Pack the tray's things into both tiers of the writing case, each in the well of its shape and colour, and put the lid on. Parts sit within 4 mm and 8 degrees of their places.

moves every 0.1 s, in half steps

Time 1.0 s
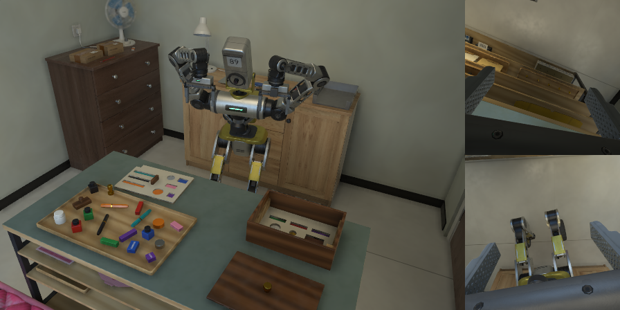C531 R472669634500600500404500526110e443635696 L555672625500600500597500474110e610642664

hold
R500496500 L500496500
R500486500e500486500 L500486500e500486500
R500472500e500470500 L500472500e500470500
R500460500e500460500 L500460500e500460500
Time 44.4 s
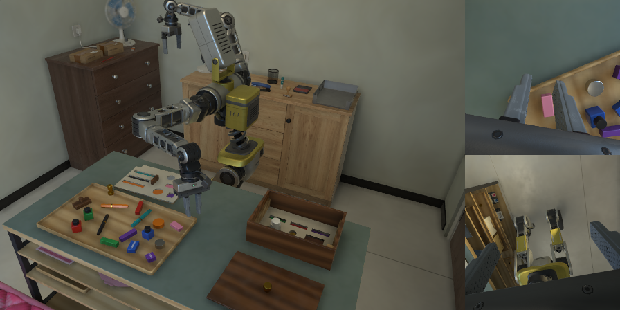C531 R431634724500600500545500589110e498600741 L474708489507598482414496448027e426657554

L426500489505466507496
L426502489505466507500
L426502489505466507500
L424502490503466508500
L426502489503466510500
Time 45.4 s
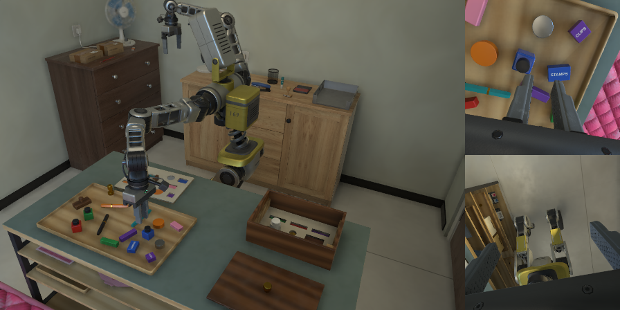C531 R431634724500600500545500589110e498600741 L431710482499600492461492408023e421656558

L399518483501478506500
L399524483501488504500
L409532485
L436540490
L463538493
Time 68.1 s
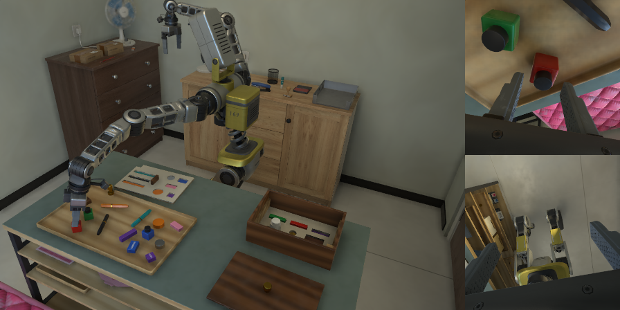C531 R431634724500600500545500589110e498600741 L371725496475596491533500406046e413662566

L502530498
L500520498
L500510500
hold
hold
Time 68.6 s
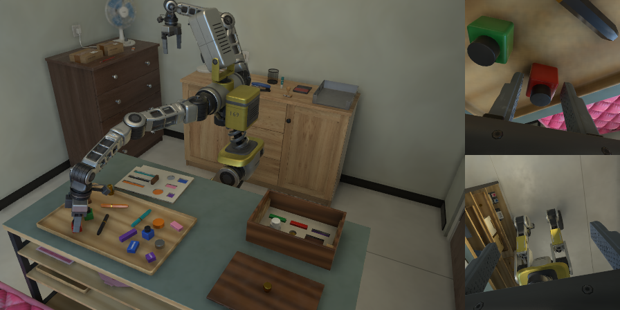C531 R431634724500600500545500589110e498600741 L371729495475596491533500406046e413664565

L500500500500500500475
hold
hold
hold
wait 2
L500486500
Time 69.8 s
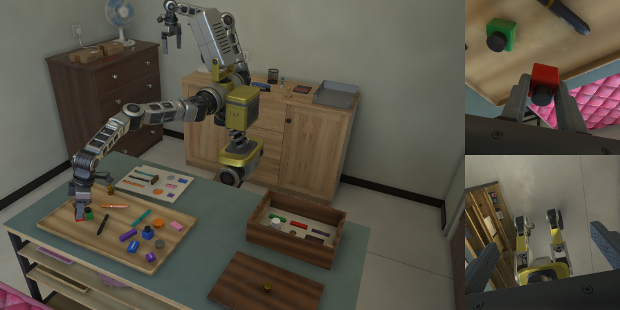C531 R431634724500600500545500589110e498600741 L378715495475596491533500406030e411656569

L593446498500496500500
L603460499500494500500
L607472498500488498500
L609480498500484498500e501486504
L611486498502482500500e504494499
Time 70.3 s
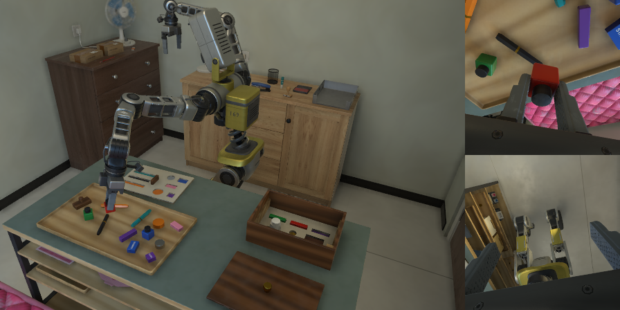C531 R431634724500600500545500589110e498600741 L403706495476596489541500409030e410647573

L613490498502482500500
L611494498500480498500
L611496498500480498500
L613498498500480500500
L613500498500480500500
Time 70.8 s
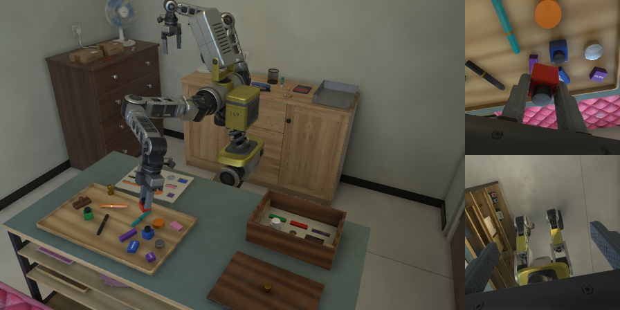C531 R431634724500600500545500589110e498600741 L437704495478596484559500419030e414647568

L611500498502480500500
L611500498502480498500
L613500498500480498500
L611500498500478500500
L611500500500478500500
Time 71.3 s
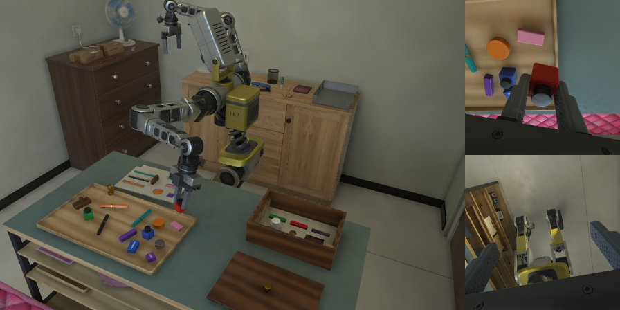C531 R431634724500600500545500589110e498600741 L467704495482597481573501432030e424651557

L611502498500480500500
L613502498500480500500
L613500498500480500500
L613500498500480498500
L611500498500480498500
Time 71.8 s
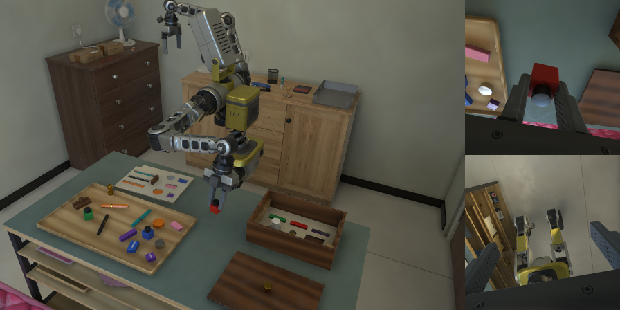C531 R431634724500600500545500589110e498600741 L497704495486597479585500447030e442665544

L611502500498482500500
L611502500498486500500
L609504498500490500500
L603504499500492500500
L585506499
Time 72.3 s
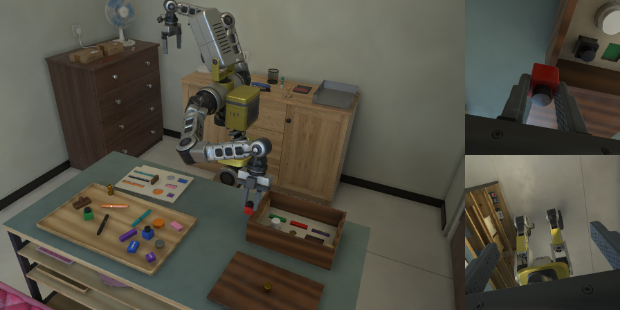C531 R431634724500600500545500589110e498600741 L523705495488597478590501456030e469675539

L561506500
L530504500
hold
hold
hold
L500500500
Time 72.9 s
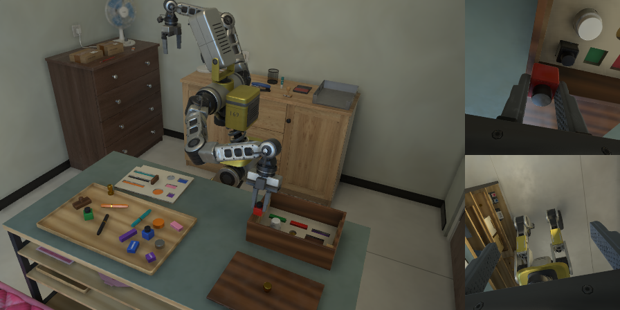C531 R431634724500600500545500589110e498600741 L531706495489597477590500456030e477675540

B496500500
B485500500
B470500500
B455500500
B446500500
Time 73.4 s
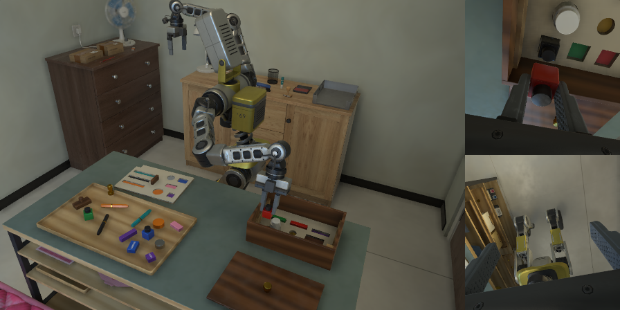C531 R439635721500600500545500589110e508600736 L539706491489597477590500456030e487675534

B444500500
B448500500
B456500500
B470500500
B486500500
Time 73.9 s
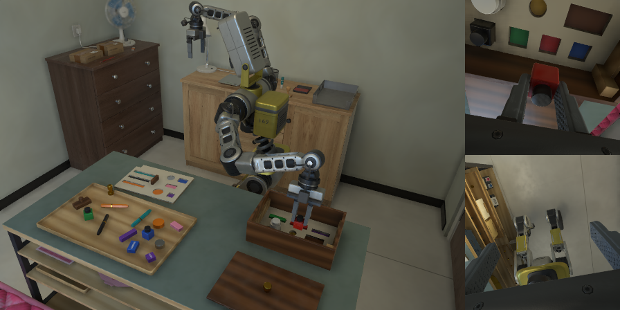C531 R465634707500600500545500589110e531600724 L565706478488597477590501456030e510675523

hold
hold
L500500500
hold
hold
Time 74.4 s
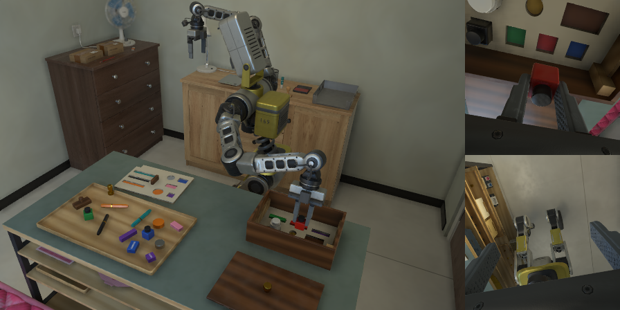C531 R465634707500600500545500589110e532600724 L565706478489597477590500456030e510675523

hold
L500522500
L502544500
L502560500
L500564500
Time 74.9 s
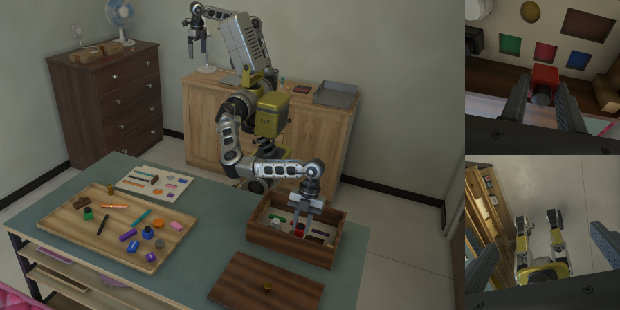C531 R465634707500600500545500589110e532600724 L565716478488597477590500456030e509678523

L500558500500498498500
L500542500
L500522500
hold
L500500500
hold
L500500500
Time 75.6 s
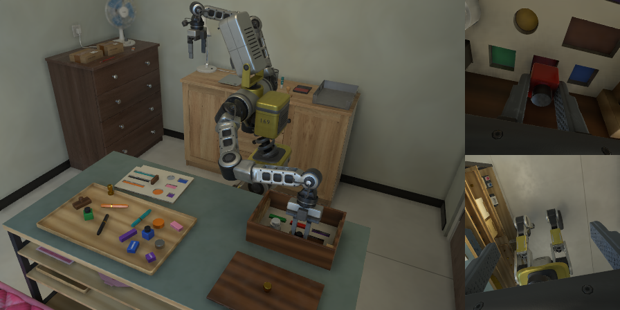C531 R465634707500600500545500589110e532600724 L565723478489597477590499457030e507681523

L500506502
L500514502500502500500
L500516502
L500516502
L500516500
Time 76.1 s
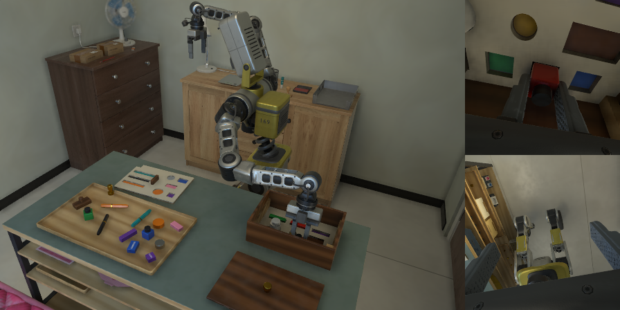C531 R465634707500600500545500589110e532600724 L565727478489597477590499456030e507681524

L500516500
L500514500500500502500
hold
hold
hold
L500498500500500500500
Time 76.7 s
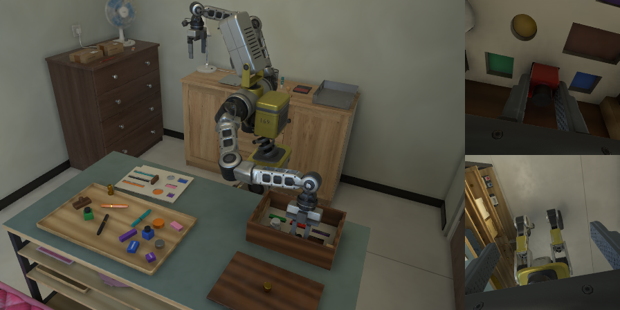C531 R465635708500600500545500589110e532600724 L565727478489597477590500456030e507682524

L500482500
L500480498
hold
L500498500
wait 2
L500504502
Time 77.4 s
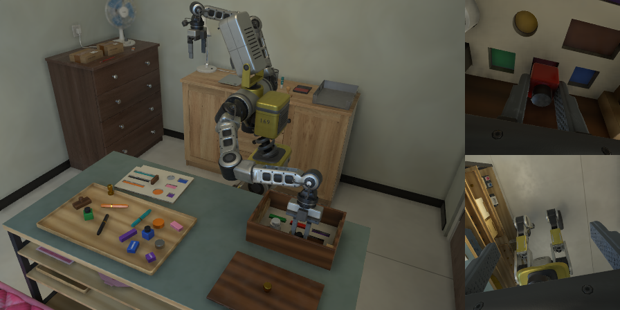C531 R465634707500600500545500589110e532600724 L565724478489597477590500456030e507681523

L499512504
L498516502500502500500e498510502
L500514500e501514504
L500514500e500508502
L500514500
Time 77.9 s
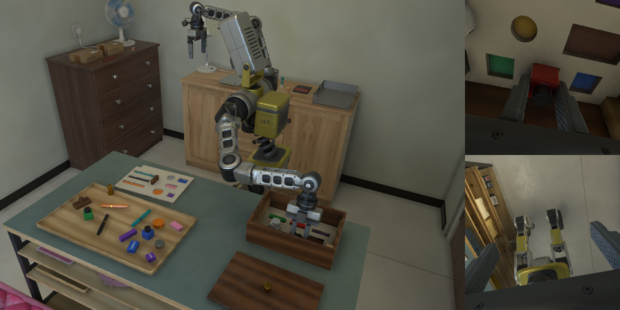C531 R465634707500600500545500589110e532600724 L565727479489597477589500455030e507682524

hold
hold
L500498500
L500482500
L500480498
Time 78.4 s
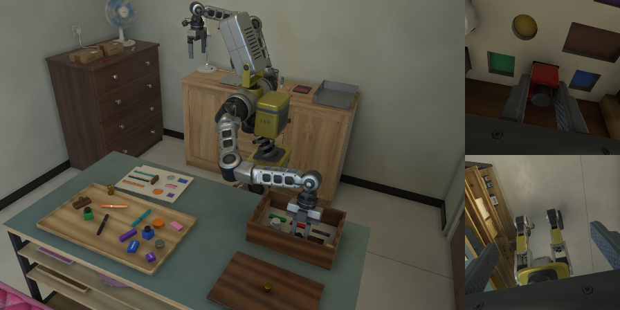C531 R465634707500600500545500589110e532600724 L565725479489597477589500455030e507682524

L500488500
hold
L500500500
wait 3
L498500500
hold
hold
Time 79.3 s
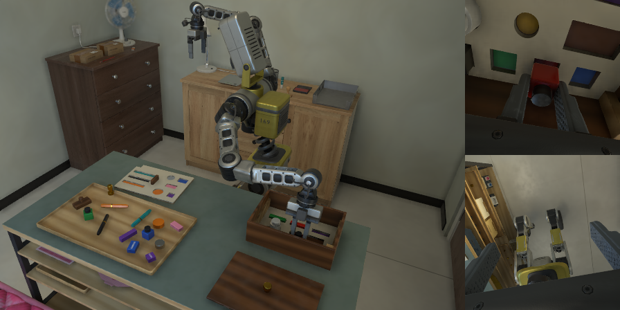C531 R465634707500600500545500589110e532600724 L565724479489597477589500455030e507681524

hold
L502506498496500502500
L503510496492500503500
L503514496494500503500
L500514498496500502500
L500516500
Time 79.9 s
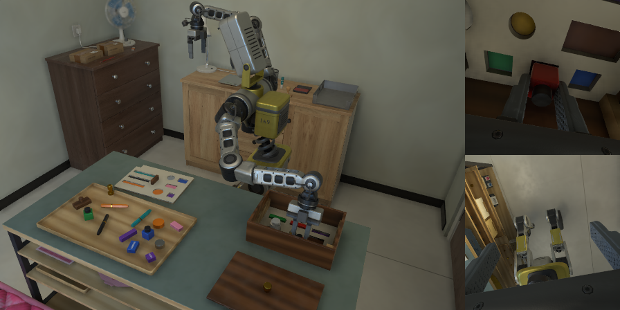C531 R465634707500600500545500589110e532600724 L565726478487595473589500455030e508682524

L500514500
L500508500
hold
hold
L500500500500500500510
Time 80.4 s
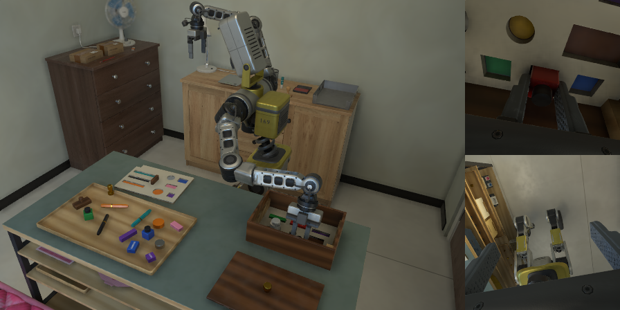C531 R465634707500600500545500589110e532600724 L565729478487595473589500455030e508683524

hold
hold
hold
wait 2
L500486500
L498472502
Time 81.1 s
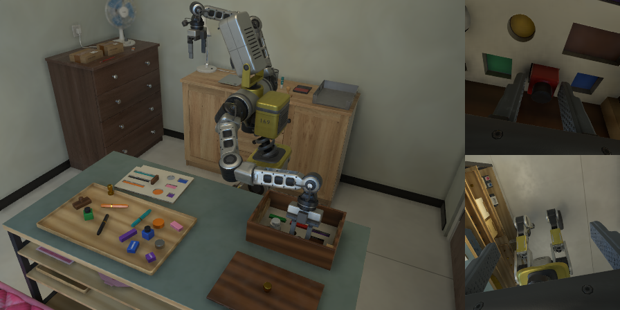C531 R465634707500600500545500589110e532600724 L565728478486595473589500455040e508682524

L491454505
L477444509
L450442519500502500500
L423448530500504500500
L406460536502508500500
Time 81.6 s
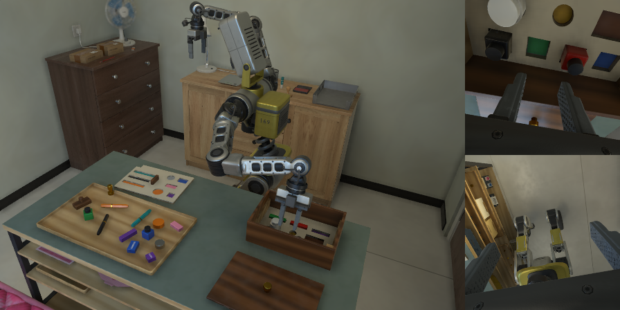C531 R465634707500600500545500589110e532600724 L552713483486595472589499453040e496676523

L400470539504512499500
L398480541504518499500
L397486544504524498497
L397490545506528497500
L397494545507532495500e412420556
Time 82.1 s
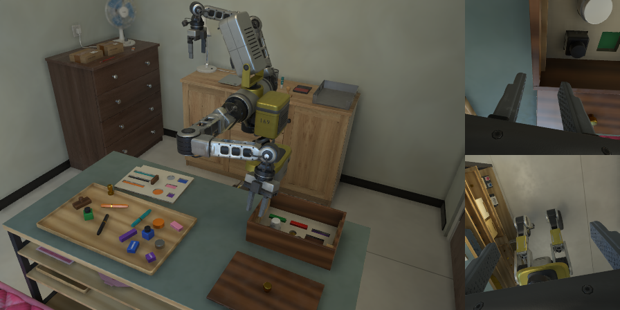C531 R465634707500600500545500589110e532600724 L525708494483596479577499437040e469661530

L397496544507534495500
L397496544505536495500
L397498544505536495500
L399500543505534495500
L399500543505534493500
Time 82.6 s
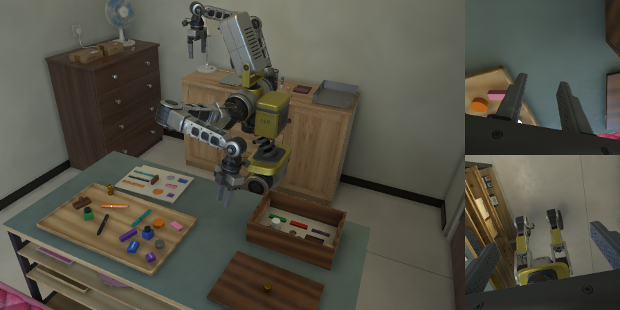C531 R465634707500600500545500589110e532600724 L497708505483598489553500415037e450643550

L399500543505534493500
L398500541503534494500
L398500541503534496497
L399500543503534496500
L399500543501534494500
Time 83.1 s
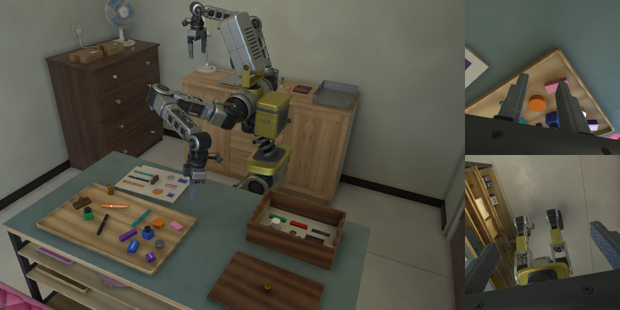C531 R465634707500600500545500589110e532600724 L470708517487599497523500403034e438638574

L400500541501534494500
L400500541501534494500
L400500541501534494500
L398500541501534494500
L398500541501534494500
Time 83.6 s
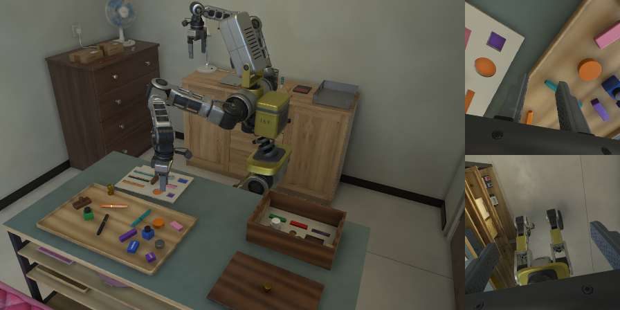C531 R465634707500600500545500589110e532600724 L442708528493600501491500400034e434640596

L400502539499532494500
L400502539499532496500
L400504541499532496500
L398506541499528496500
L398508539498524496500
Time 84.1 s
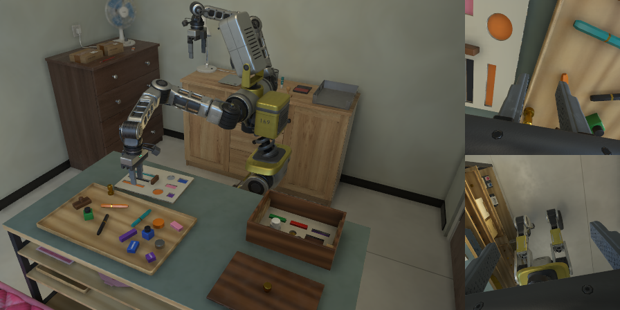C531 R465634707500600500545500589110e532600724 L418709537498600501466500406034e433645607

L400512539498518498500
L402516539500512498500
L404522539500506500500
L412530534
L435538525500500502500
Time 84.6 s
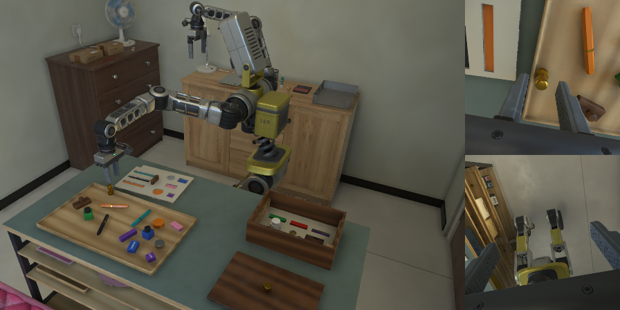C531 R465634707500600500545500589110e532600724 L390715548500600500456500410034e431652607

L461538513
L484524504
L496508501
hold
hold
L500520498
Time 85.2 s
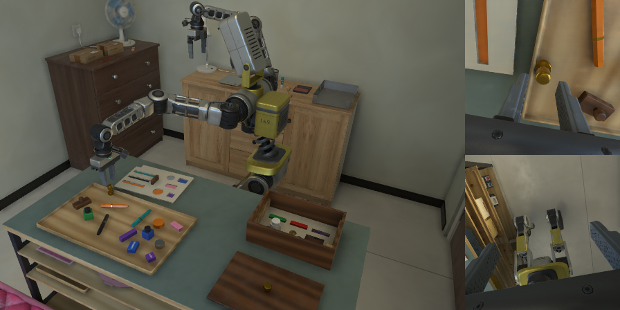C531 R465634707500600500545500589110e532600724 L387720549500600500457500410034e430656606

L500540498
L500542498
L500532500
hold
L500506500
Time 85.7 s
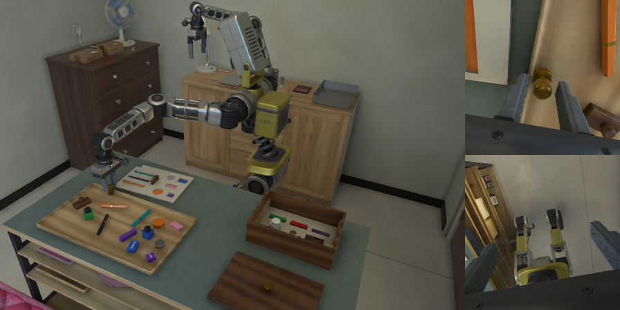C531 R465634707500600500545500589110e532600724 L386728549500600500457500410034e430660605

L500500500
L500500500500500500466
hold
hold
hold
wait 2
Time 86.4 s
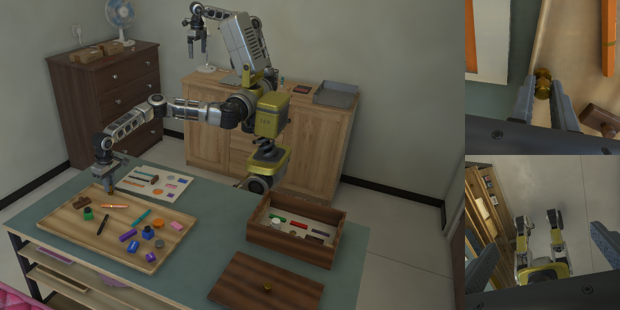C531 R465634707500600500545500589110e532600724 L386728549500600500457500410019e430660605

L500486500
L502470500
L508452499
L517440494
L540432483
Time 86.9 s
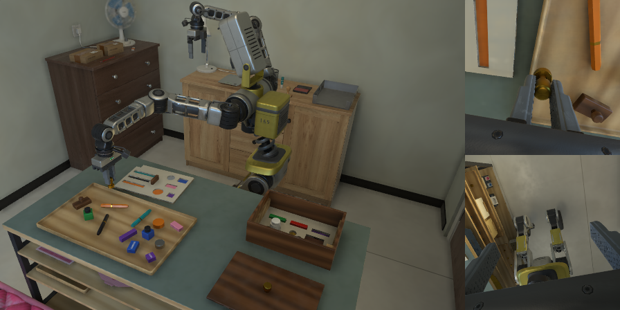C531 R465634707500600500545500589110e532600724 L389717548499600500456500410019e431655606

L567434473
L584446467
L594458464
L598470463
L600478461e507470489
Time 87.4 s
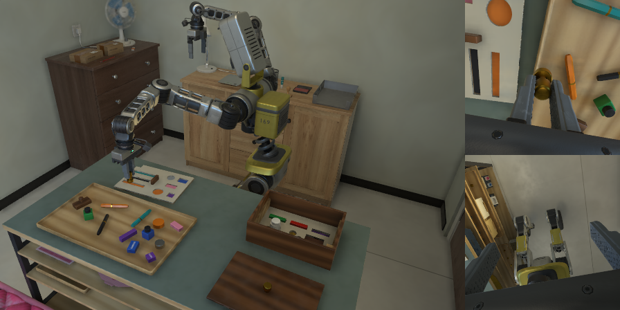C531 R465634707500600500545500589110e532600724 L413705539499600500456500410019e433645608

L602484461e506470481
L604488460
L604492460
L602496463
L602498463
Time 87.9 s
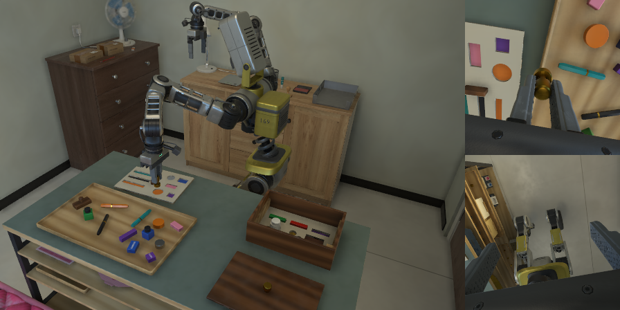C531 R465634707500600500545500589110e532600724 L441703529499600500456500410019e434638601

L604498462
L604498462
L604498464
L604500464
L605500466
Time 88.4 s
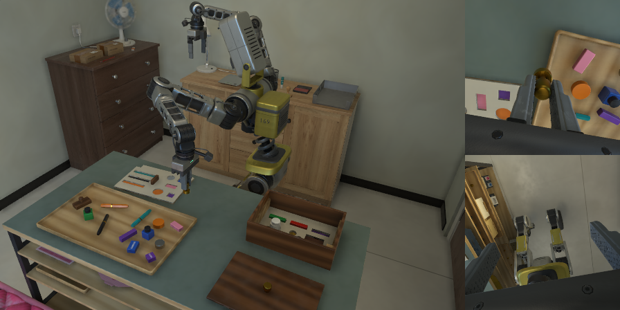C531 R465634707500600500545500589110e532600724 L467702520499600500456500410019e437634584

L605500466
L605500466
L603500467
L603498469
L605498470
